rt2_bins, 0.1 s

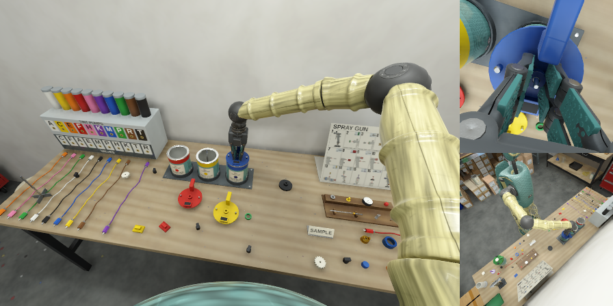R 821 -42 160, -1 0 -100, -16 -99 0, 17. Base. Camera 133 -1 817, 73 0 -68, -1 -100 0

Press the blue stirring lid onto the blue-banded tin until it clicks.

0 128 128 128 128 128 128 255 128 128 128
